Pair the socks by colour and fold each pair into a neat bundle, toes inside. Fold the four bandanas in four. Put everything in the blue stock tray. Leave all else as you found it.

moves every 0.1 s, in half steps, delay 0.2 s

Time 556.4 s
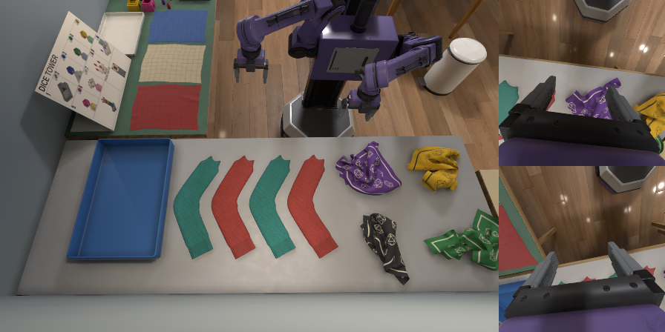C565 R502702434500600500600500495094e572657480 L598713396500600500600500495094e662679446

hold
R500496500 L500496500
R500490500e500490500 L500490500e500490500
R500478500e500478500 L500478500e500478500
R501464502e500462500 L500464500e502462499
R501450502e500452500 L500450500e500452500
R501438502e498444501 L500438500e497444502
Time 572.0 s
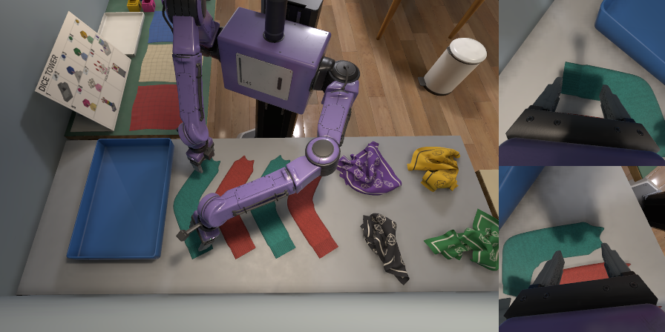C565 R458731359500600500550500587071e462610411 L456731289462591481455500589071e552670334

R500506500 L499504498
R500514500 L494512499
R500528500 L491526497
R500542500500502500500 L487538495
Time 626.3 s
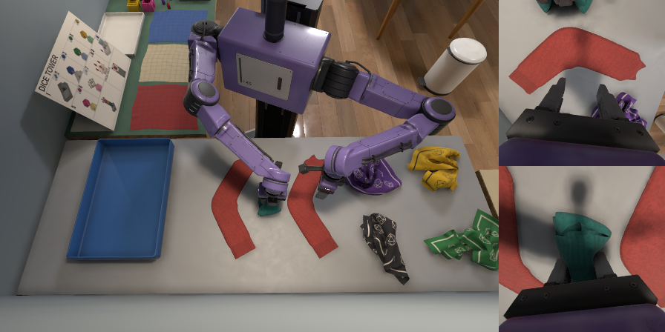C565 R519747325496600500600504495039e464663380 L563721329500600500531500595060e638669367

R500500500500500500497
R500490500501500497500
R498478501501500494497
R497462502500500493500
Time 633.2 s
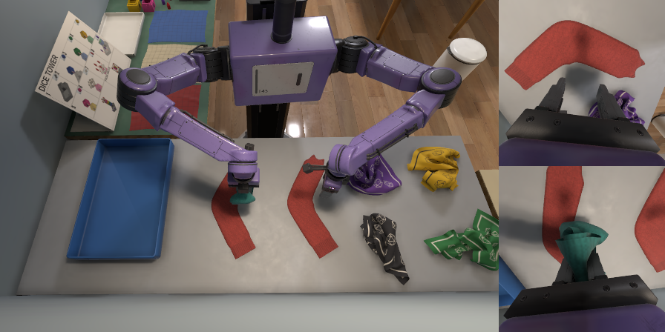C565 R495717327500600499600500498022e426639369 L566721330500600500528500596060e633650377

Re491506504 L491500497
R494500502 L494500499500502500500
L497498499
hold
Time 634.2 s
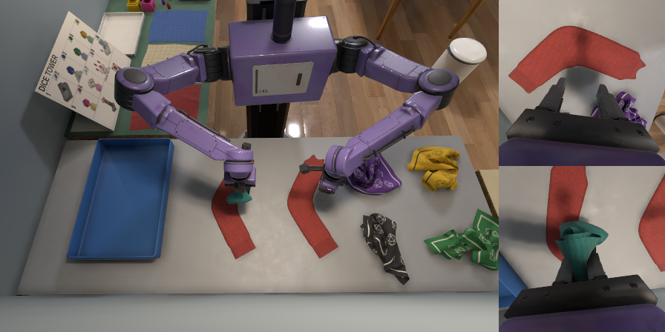C565 R493717327500600499600500496022e424640370 L563721329500600500530500595060e631650376

R437484483
R418482477497500499500
R401480474e441524545
R390480471496498501500e439530549
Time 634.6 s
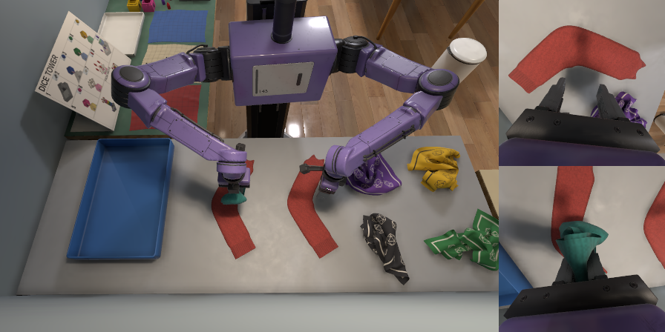C565 R485715325500600499600500496022e419641374 L564721329500600500530500595060e631650376

R385482470e442534550
R383486469497498502500e447532549
R385490470497500502500e454532546
R385492470496500501500e457534547
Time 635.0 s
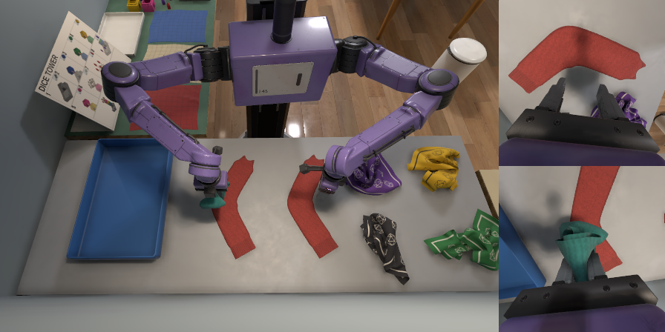C565 R467713320500600497600500497022e409646382 L563721329500600500530500595060e631650376

R385492470496500501500e464534542
R383494469494498502500
R385496470
R385498470494498502500
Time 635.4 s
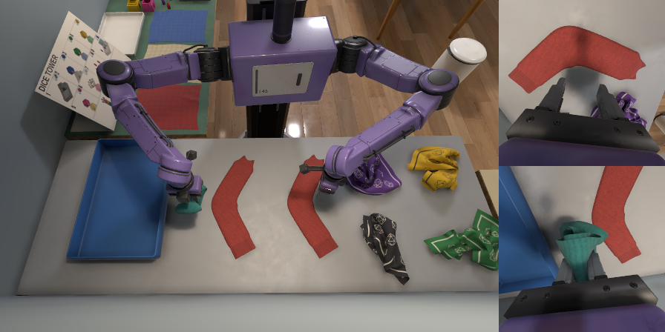C565 R449711315501600494600499498022e403651389 L563721329500600500530500595060e631650376

R383500472494500502500
R381500473494500502500
R376504472494500502500
R372506470491498501500
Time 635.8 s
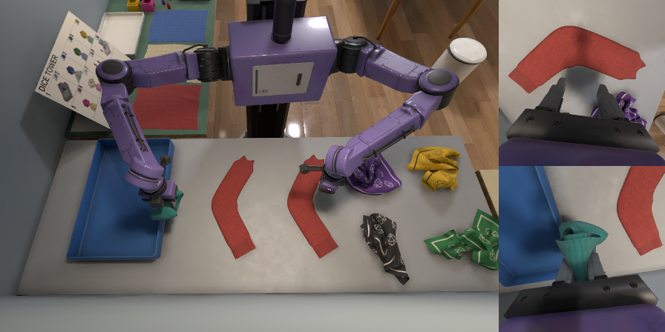C565 R430711311500600491600500499022e400656394 L563721329500600500530500595060e631650376

R367512470490498502500
R363516471490498502500
R361522472490500502500
R364526473488500501500
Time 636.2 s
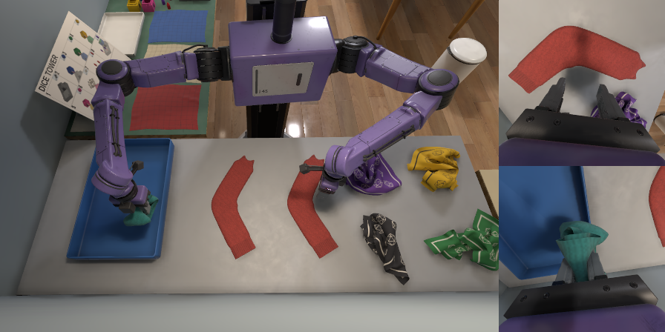C565 R408713306500599487600500500022e398659397 L563721329500600500530500595060e631650376

R371530472488500501500
R380534471490500502500e507510483
R393536472490500502500e510512476
R409540473490500502500
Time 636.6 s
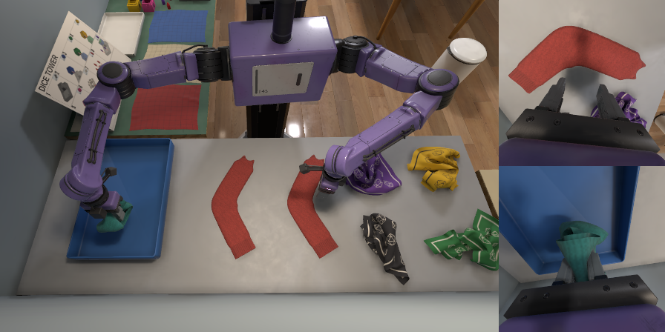C565 R387717302500598481600500500022e398660395 L563721329500600500530500595060e631650376

R427546475490500502500
R442556477
R461572479494500502500
R473586482
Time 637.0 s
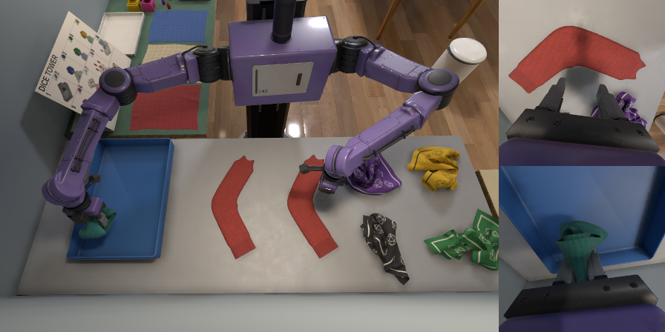C565 R373725298499597477600500500022e401662390 L563721329500600500530500595060e631650376

R483586485496500501500
R490574490
R497548492
hold
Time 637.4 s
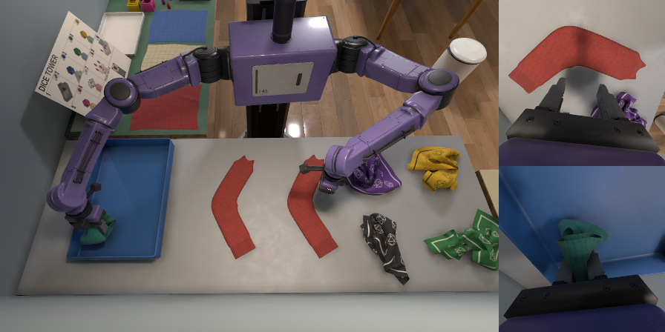C565 R369738295499597475600501500022e403666384 L563721329500600500530500595060e631650376

R502508499498500501500
R502502499
hold
hold
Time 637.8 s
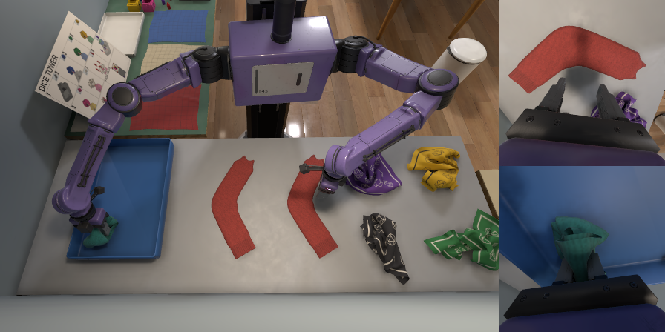C565 R369741295499597474600501500022e404667383 L563721329500600500530500595060e631650376

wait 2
R499502498
R497506495
R494510495502500499500
R493510493
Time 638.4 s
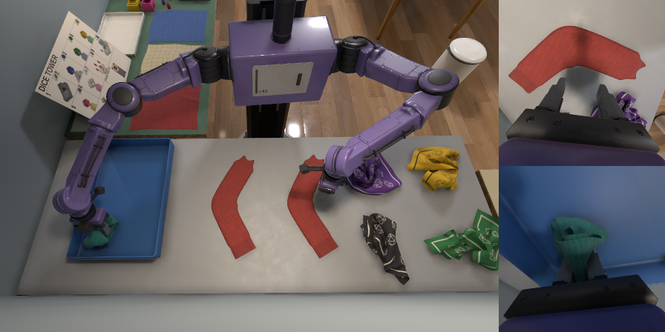C565 R369741295499597474600501500022e404667382 L563721329500600500530500595060e631650376

R491510494503500501500
R493510493
hold
hold
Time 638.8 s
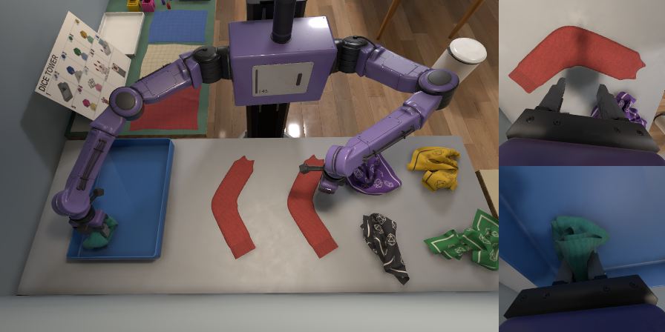C565 R368743294499597475600501500022e407669379 L563721329500600500530500595060e631650376

hold
hold
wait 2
R500500500500500500523
hold
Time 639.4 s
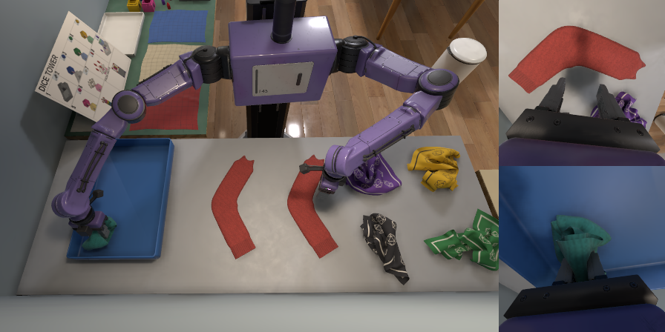C565 R367744293499597475600501500022e407670378 L563721329500600500530500595060e631650376

hold
hold
R500500500500500500523
hold
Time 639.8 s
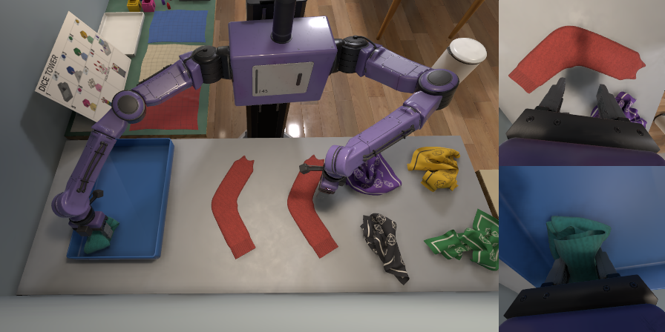C565 R367744293499597475600501500045e407670378 L563721329500600500530500595060e631650376

hold
hold
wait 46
R500500500500500500522
hold
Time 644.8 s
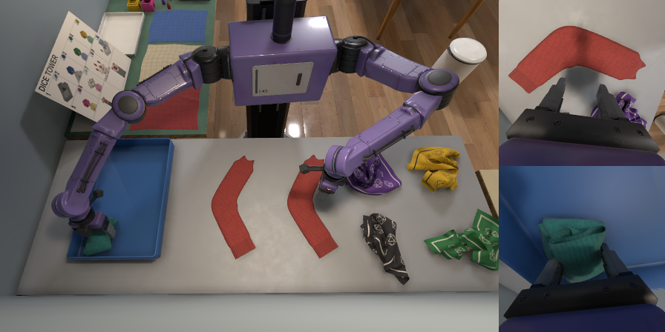C565 R367744293499597475600501500068e407670378 L563721329500600500530500595060e631650376

hold
hold
hold
hold
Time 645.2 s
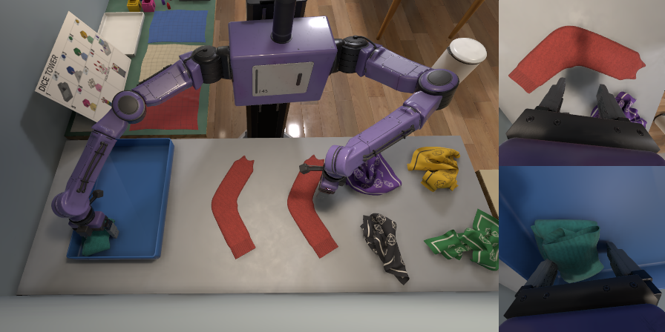C565 R367744293499597475600501500090e407670378 L563721329500600500530500595060e631650376

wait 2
R499486503
R499472506
R500452510502500499500
R502440513
R504430517504500499500
R508428519504498499500
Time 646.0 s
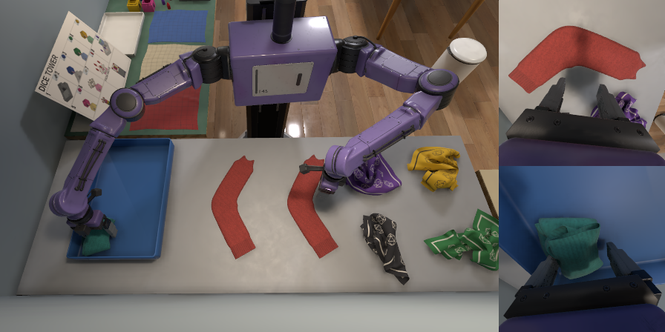C565 R367739294499597476600501500090e406667380 L563721329500600500530500595060e631650376

R518428519506494501500
R529432521507490503497
R543438519507484503500e482484537
R551446521508480504500
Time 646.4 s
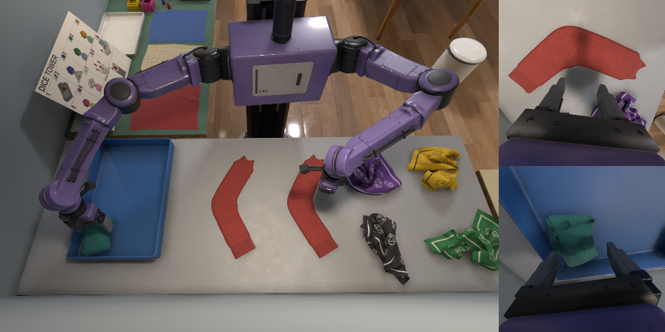C565 R369728297499597478600501502090e403662386 L563721329500600500530500595060e631650376

R549458517507480503500
R542468515507482503500
R527480508
R515490504503494501497
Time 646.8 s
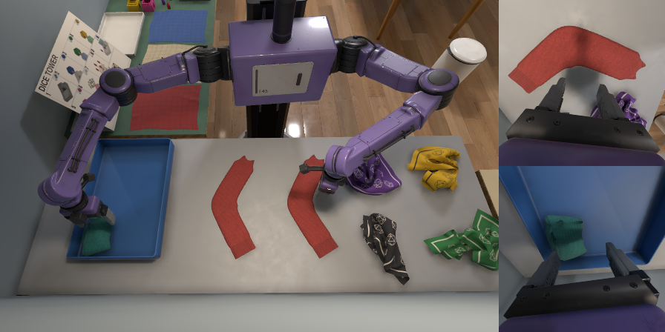C565 R376719300499598481599503512087e400660391 L563721329500600500530500595060e631650376

R506498501500498500497
hold
R500500500500500500500
hold
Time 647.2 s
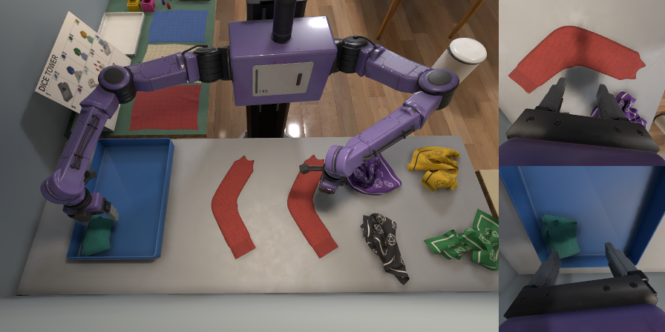C565 R379717301499598482599504515084e400660392 L563721329500600500530500595060e631650376

hold
hold
R513500501500494500500 L495500503
R524500500501488502500 L487500509500502500500
R543500499502480503500 L479500515
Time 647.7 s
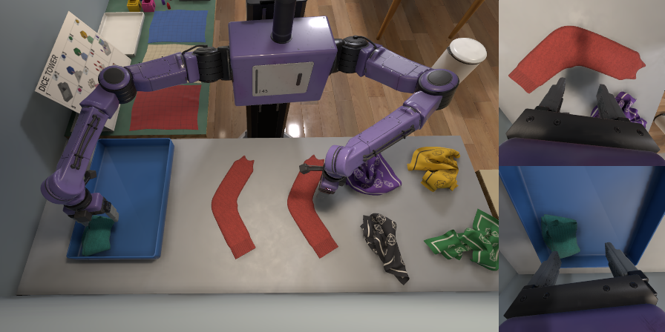C565 R379717301499598483599504515084e400660392 L563721329500600500530500595060e631650376

R557500497503474505496 L472500519500504500500
R570500495503468505500 L467500523500504500500
R577500495503466505500 L461500525500504500500
R581500495503464505500 L458502527500504500500
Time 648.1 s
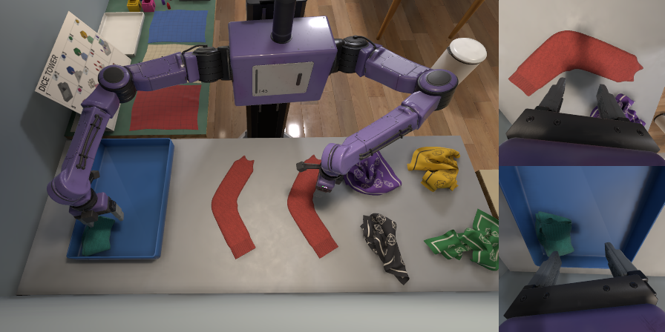C565 R386718300499599484596505526080e400659392 L560721331500600500532500595060e629650375

R581500495503464505496 L458502527500504500497
R581502495503462505500 L458502527500506500497
R581502495503462505500 L457500525
R581502495503462505500e509496484 L457500525501506502500
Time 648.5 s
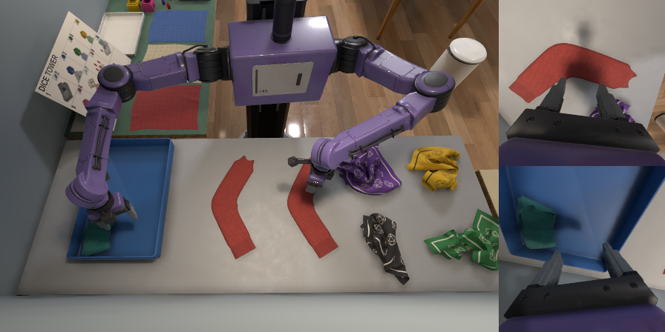C565 R399718299499599485589508545076e400658391 L553721335501600500534500594057e626650373

R580502493503464505496e511496480 L455502526
R580504493502464503500 L455502526501504502500
R580504493502464503500 L454502525498504501500
R580504493502462503500 L455502524498506501500
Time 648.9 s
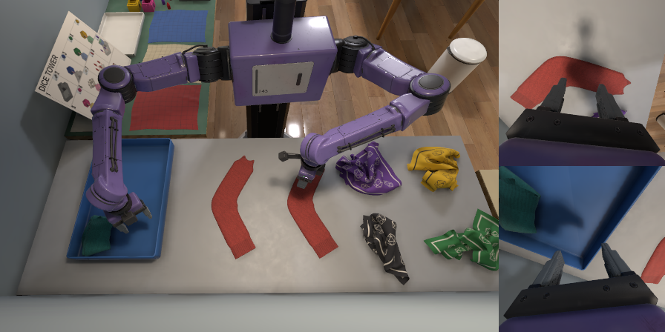C565 R412718298499599487577509563072e402657388 L546721340500600500536500593057e622649370

R580504493505462504496 L455502524
R579504491505462504500 L455502524500504500500
R581504490505464504500 L453502523500504500500
R579504491502464503500 L453502523500504500500
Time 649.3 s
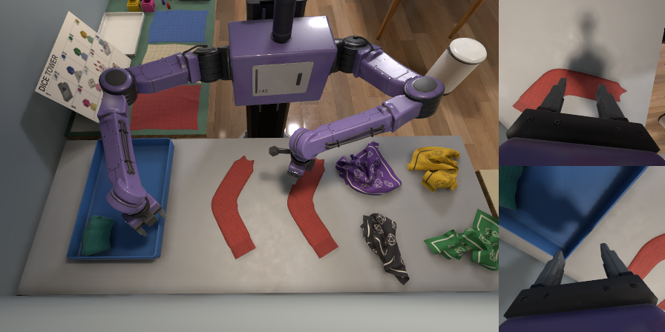C565 R425719297499599489562509578068e405655383 L539722344500600500539500592057e617649368

R579504491502464503496 L451504524501506502497
R580506493504462502500e528498466 L450504523
R584506491504460502497 L448504524501506502500
R587510488504458502500 L445506523500506500500
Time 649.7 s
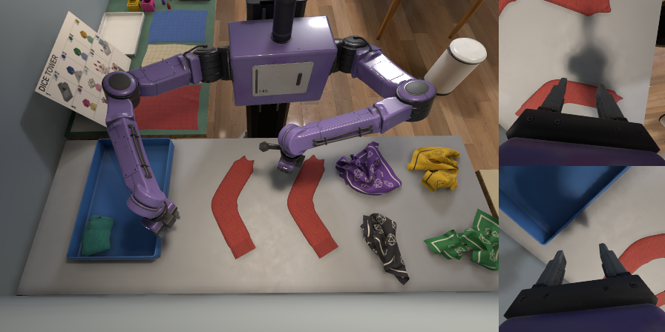C565 R438719295499600490544509589064e410653378 L531722347500600500541500591054e610650365

R590512486504456502500 L441508524500506500500
R596514484504454502500 L437512524500506500500
R601516484504452502495 L433514527
R602518483504452502500e558512447 L431516526498506501500
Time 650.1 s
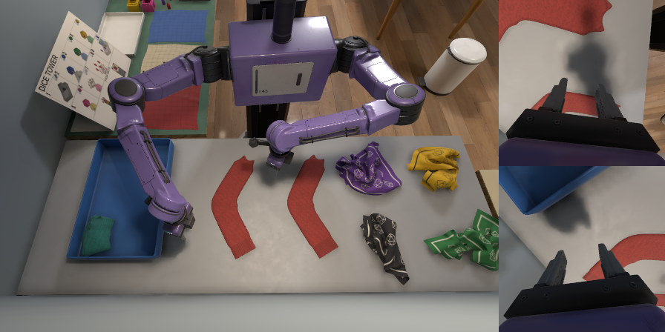C565 R452721293500600493522507597061e417653371 L522723351500600500544500590054e602650363

R602522483504452502500 L431520526498506501497
R600526482504452502500 L429522525498506501500
R597530482504454502496 L432524525500506500500
R591532481504456499500 L436528523
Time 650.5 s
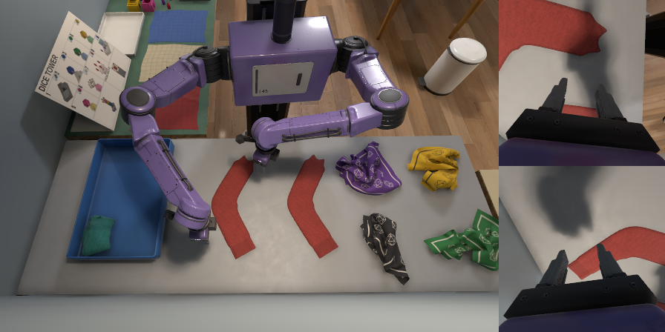C565 R468724290500600496495504600056e427654362 L511726355500600500547500588051e591653361

R585534482504460499500 L442530521501506502500
R576538484503464501500 L447534518
R566540486502468499500 L453536516499504503500
R554544490500474500500 L463540513
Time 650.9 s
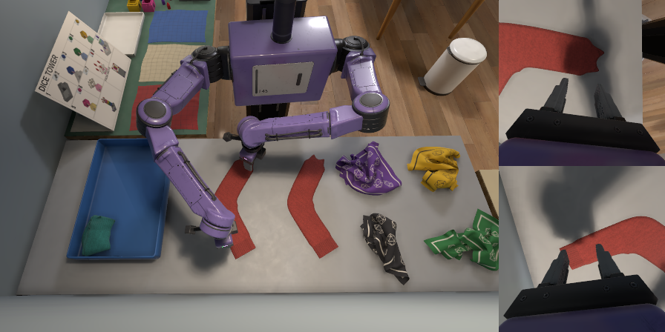C565 R483730287500600499470501595052e438658355 L500731359500600500550500587051e581656360

R540546491502480499500e536534485 L471542511498502501500
R525550495500488500500e524538488 L481548508500502500500
R515554497e516538491 L491552504
R504554499e508532494 L496552501
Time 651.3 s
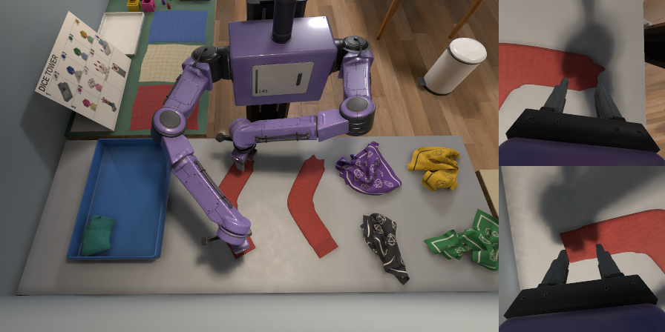C565 R491737286500600500457500590052e445663352 L494737361500600500551500586051e575660361

R503548501e508520497 L500544500
R500534500e505516497 L500534500
R500522500 L500522500
hold
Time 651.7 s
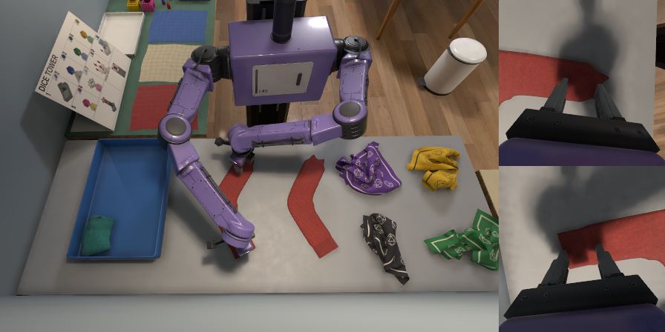C565 R493745285500600500455500589052e447667352 L493745361500600500551500586051e573665360

R500506500500500500497
hold
hold
hold
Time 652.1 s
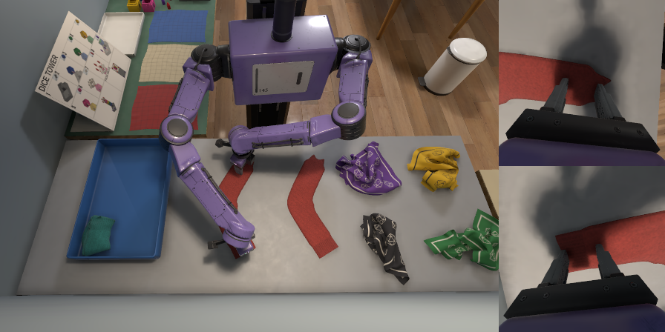C565 R493747285500600500455500589049e447668351 L493747361500600500551500586051e573665360

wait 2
R498504504500498500493 L499504498500500500491
R496504505500498500490 L497504495500500500490
R494504509500500500490 L494504492500500500490
R494504509502500499490 L493504490
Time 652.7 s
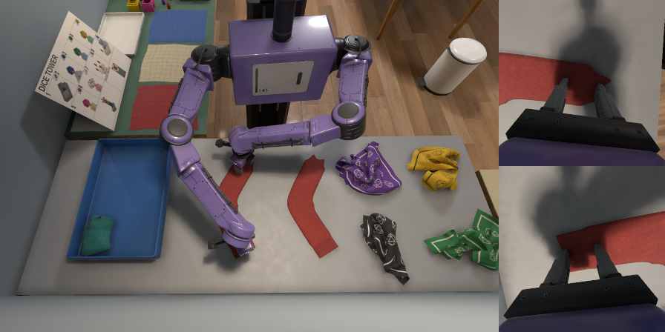C565 R493747286500600499455501589039e446668352 L493747361500600500551501586051e573665360

R494504509 L495504489
R494506509502500499492 L496504491500500500490
R494504509 L495504489500500500490
R494504509501500502493 L495504489500500500490
